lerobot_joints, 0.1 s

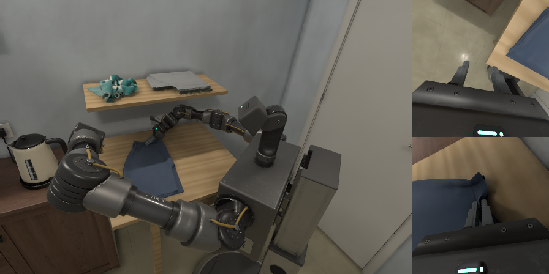R joints 80 27 -73 50 -52 9 -116, 783 -196 831, 47 56 -68, 73 -68 -5, 8. L joints 127 33 -126 91 -76 30 -58, 560 325 949, 0 0 -100, -34 -94 0, 50. Torso joints 589. Base. Camera -48 624 1623, 39 -74 -54, -86 -50 7
{"right_j1.pos": 79.9, "right_j2.pos": 26.8, "right_j3.pos": -73.2, "right_j4.pos": 50.2, "right_j5.pos": -52.4, "right_j6.pos": 8.8, "right_j7.pos": -115.6, "right_grip.pos": 7, "left_j1.pos": 126.5, "left_j2.pos": 32.8, "left_j3.pos": -125.5, "left_j4.pos": 90.6, "left_j5.pos": -76.0, "left_j6.pos": 29.8, "left_j7.pos": -57.8, "left_grip.pos": 45, "t1.pos": 589.5, "forward.pos": 0.0, "left.pos": 0.0, "turn_left.pos": 0.0}

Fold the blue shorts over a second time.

{"right_j1.pos": 79.4, "right_j2.pos": 27.0, "right_j3.pos": -73.0, "right_j4.pos": 51.6, "right_j5.pos": -52.4, "right_j6.pos": 7.9, "right_j7.pos": -114.9, "right_grip.pos": 7, "left_j1.pos": 126.5, "left_j2.pos": 32.7, "left_j3.pos": -125.6, "left_j4.pos": 90.4, "left_j5.pos": -76.0, "left_j6.pos": 29.8, "left_j7.pos": -57.8, "left_grip.pos": 45, "t1.pos": 589.3, "forward.pos": 0.0, "left.pos": 0.0, "turn_left.pos": 0.0}
